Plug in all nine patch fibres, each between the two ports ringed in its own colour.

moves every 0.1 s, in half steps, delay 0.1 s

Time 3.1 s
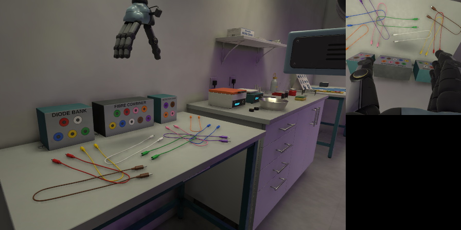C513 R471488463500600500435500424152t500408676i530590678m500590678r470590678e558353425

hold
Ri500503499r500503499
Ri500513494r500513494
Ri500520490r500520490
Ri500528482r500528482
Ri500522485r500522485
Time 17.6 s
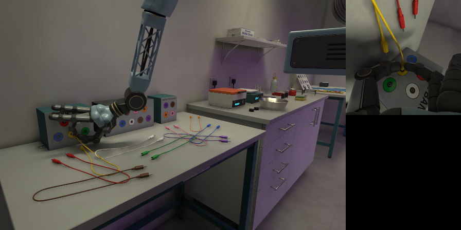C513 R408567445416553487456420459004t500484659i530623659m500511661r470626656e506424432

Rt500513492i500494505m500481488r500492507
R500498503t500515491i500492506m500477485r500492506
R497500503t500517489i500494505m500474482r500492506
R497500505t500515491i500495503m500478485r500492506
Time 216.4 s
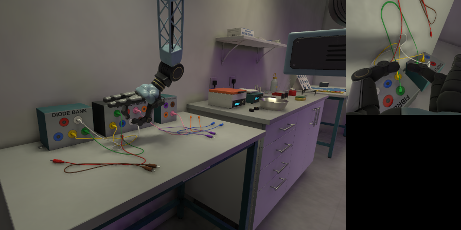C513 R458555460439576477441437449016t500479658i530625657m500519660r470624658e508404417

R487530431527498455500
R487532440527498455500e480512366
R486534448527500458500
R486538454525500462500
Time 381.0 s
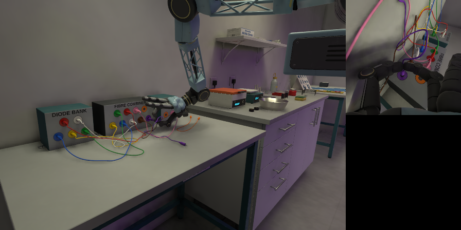C513 R481568507417551477459417461000t500489659i530622660m500508661r470625657e515442455

R486498512t500506498
R482498516t500505496i500502498m500490494r500499501
R480498517t500513490i500499501m500478484r500496504
R482498516t500516488i500496503m500472479r500493506
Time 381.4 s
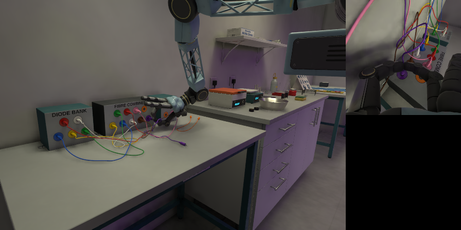C513 R479568509417551477459417461000t500490659i530622660m500508662r470625657e515442455

R485498513t500514490i500495504m500476483r500492507
R488496511t500512492i500495504m500479486r500494505
Rt500509494i500495504m500482489
Rt500507496i500497502m500486492
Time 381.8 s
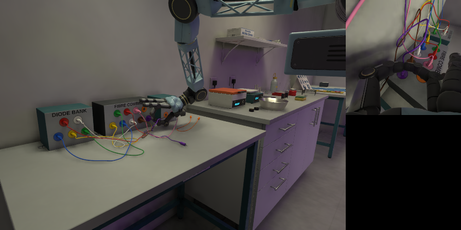C513 R478568510417552477459417462000t500490658i530617664m500508661r470616664e515443455

Rt500505497i500500499m500490494r500501499
Rt500504498i500503498m500492496r500503498
R486498512i500502498r500504497
R484498512
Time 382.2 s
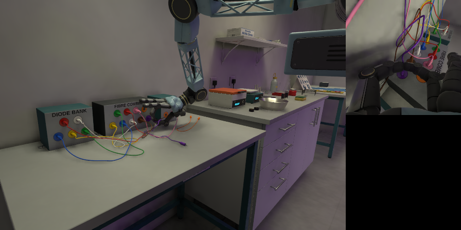C513 R478568510417551477459417462000t500490658i530615665m500507661r470615665e515443455

R484498512i500503498r500503497
hold
hold
R492500507t500504498m500493496r500505496
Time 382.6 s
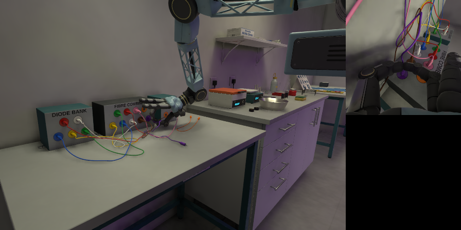C513 R478568510417551477459417462000t500489658i530615665m500507661r470617664e515443455

R500500500t500499499i500505496m500500498r500508493
R504498502t500491499i500505496m500509498r500509493e497504497
R508494506t500487500i500505496m500514499r500505496
R518488508t500487500i500504496m500515500r500505496
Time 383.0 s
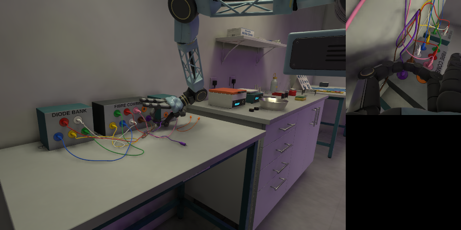C513 R478568510417551477459417461000t500488658i530620661m500509660r470620661e515443455

R528480507i500503497m500509500
R541462498t500496500i500503497m500504500
R555442487i500505496
R568422477500502497500
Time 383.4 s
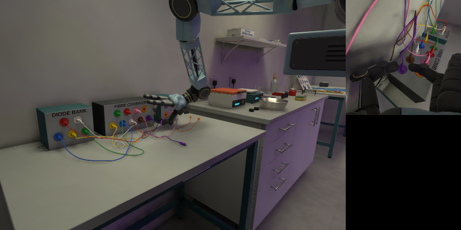C513 R484564511417551477459417461023t500476658i530621660m500522660r470623658e516440456

R580414473502508496500i500503497e503418476
R585412476506518492500e500408460
R583418480509528486500e499402448
R579428489513538481500e496398432
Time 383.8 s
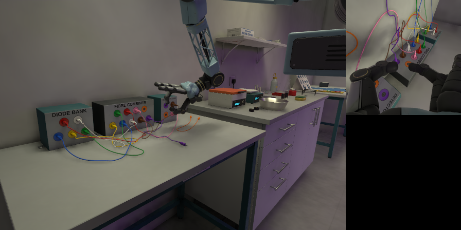C513 R500547506417554485454420462023t500475658i530625657m500522660r470623658e517423451

R574438496513546475500e493404416
R568448504513552472500e489414403
R563456508510556469500e489420390
R561464518509558468500e489432387
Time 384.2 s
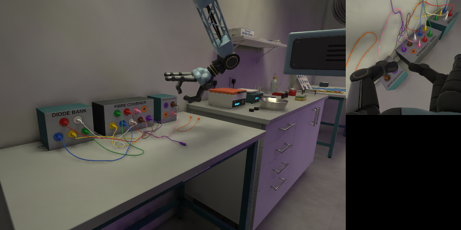C513 R516534506427567515432431474023t500475658i530625657m500522660r470623659e515403435

R559472525507558465500e491444390
R555480532502558466500e493456405
R549488537499558466500e499464423
R541496541498554467500e507470454
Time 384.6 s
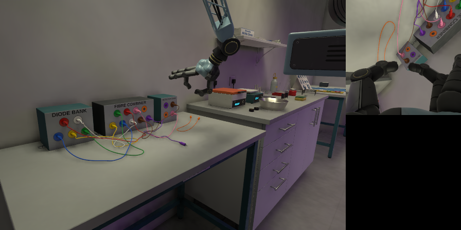C513 R529528511456579541414450504023t500475658i530625657m500522660r470623659e514391415

R534502542495550470500e519466488
R527504537494542476500e530464516
R518504527498528483500e530470525
R509504516499516490500e524478524
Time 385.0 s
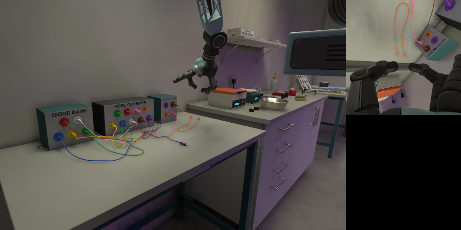C513 R537529519485586548412466533023t500475658i530625657m500522660r470623659e518384412

R504504510498510494500e520484523
R504504510498508494500e520486523
R505504512498508494500e521486524
R506504510498510494500e521486527
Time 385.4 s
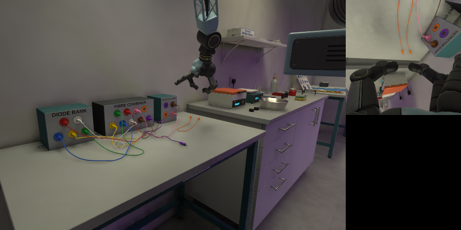C513 R539530522497588548414473544023t500475658i530625657m500522660r470623659e523380417

R507506508496510495500e524484530
R505504509496510495500e528484532
R506502513499508496500e521492527
R503504516500508497500e487516503
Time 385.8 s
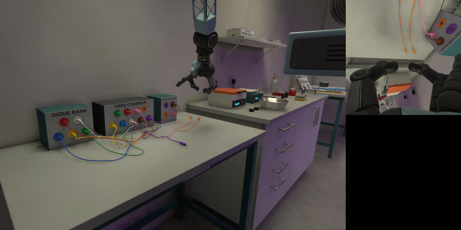C513 R540531524504589546417477550023t500475658i530625657m500522660r470623659e528377423

R503506513497508497500e452542476
R502506511498510494500e436560460
R506510522496514493500e431578464
R511520533495518491500e433592482
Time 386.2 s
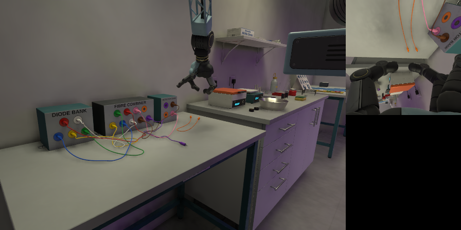C513 R541532527509589544420481556023t500475658i530625657m500522660r470623659e521384420

R512526540494520490500e445594501
R511528543494520490500e458588516
R515544556493518492500e469594541
R514564576495514494500e479604564
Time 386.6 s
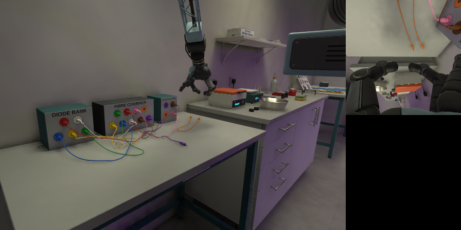C513 R544537535521590537427489568023t500475658i530625657m500522660r470623659e509403420

R508586588497508497500e493608583
R501596589e505600584
R495600576501500502500e511598579
R490602565e514590568
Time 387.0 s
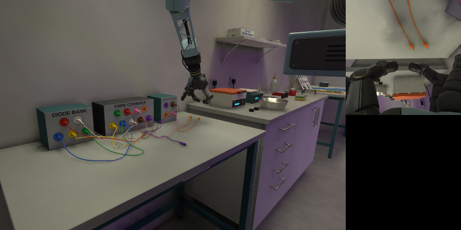C513 R546550549527591533432494573023t500475658i530625657m500522660r470623659e506426435

R490588543e511572546
R494564524e507550526
R494540508e505526514
R497524503e505512512
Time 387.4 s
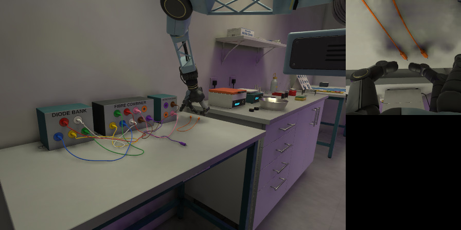C513 R544571561527591533432494573023t500475658i530625657m500522660r470623659e508443445

R498512501e501502502
Re501498502
hold
hold
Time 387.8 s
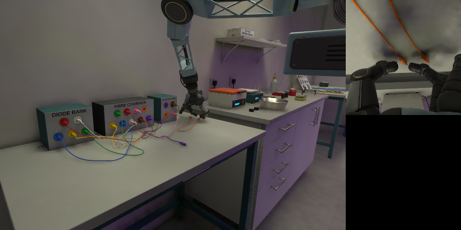C513 R544575562526591533432493573023t500475658i530625657m500522660r470623659e509445446

R499504498500486500500
R499506496500472500500
R500506494500466500500
R500508494500468500500e538436541
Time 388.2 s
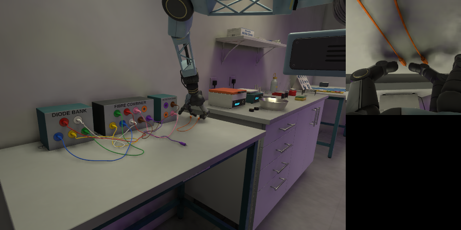C513 R543576561523590536425493566023t500475658i530625657m500522660r470623659e510440448

R497510497500480500500
R500512500500492500500
R500512500
R499508498
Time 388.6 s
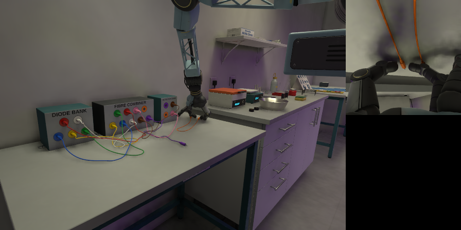C513 R544578561518590539416493553023t500475658i530625657m500522660r470623659e516433454

R500504500
R500504500
hold
hold
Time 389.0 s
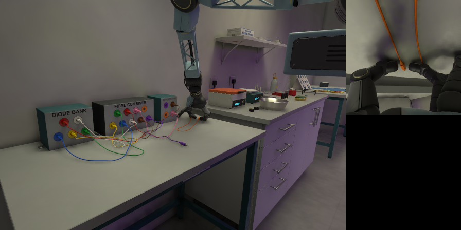C513 R543579561518590539416493553023t500476658i530625657m500522660r470623659e516434454

R501502502t500503500m500497500
R500500503t500504500m500495500
hold
R500502503t500504500m500495500
Rm500495500
